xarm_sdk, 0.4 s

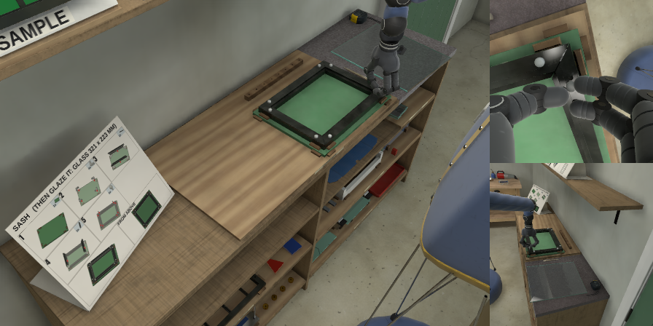R 498 -561 75, 0 0 -100, -87 49 0, 3, tips 0 -14 159, 15 12 161, -15 9 160. Base. Camera 162 823 1124, 37 -58 -73, -84 -54 0
arm.set_servo_cartesian([498.3, -561.2, 75.2, 180.0, -0.2, -119.7])
arm.set_gripper_position(14)
arm.move_thumb(0.0, -14.5, 158.9)
arm.move_index(15.2, 12.1, 160.6)
arm.move_middle(-15.2, 9.1, 159.6)
base.move(0.0, 0.0, 0.0)

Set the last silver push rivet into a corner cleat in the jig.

arm.set_servo_cartesian([497.5, -564.2, 69.8, 180.0, -0.2, -119.6])
arm.set_gripper_position(0)
arm.move_thumb(0.0, -12.7, 157.9)
arm.move_index(15.2, 9.2, 158.9)
arm.move_middle(-15.2, 9.0, 159.7)
